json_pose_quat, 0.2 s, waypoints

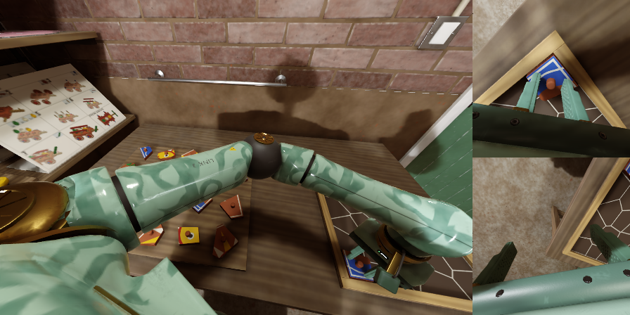R 402 -364 999, 1 1 -100, 42 91 1, 110. L 446 -125 838, 0 0 -100, 41 91 0, 32. Base. Head 37 42. Camera 173 50 1286, 59 45 -67, 60 -80 0
{"right": {"position": [0.402, -0.364, 0.999], "rotation": [0.002, 0.214, 0.977, 0.004], "gripper": 0.110}, "left": {"position": [0.446, -0.125, 0.838], "rotation": [0.001, -0.212, -0.977, -0.001], "gripper": 0.032}, "base": [0.000, 0.000, 0.000], "head": [0.644, 0.731]}

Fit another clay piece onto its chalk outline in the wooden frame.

{"right": {"position": [0.402, -0.364, 1.000]}, "left": {"position": [0.445, -0.120, 0.861], "rotation": [0.000, -0.216, -0.976, 0.000]}}
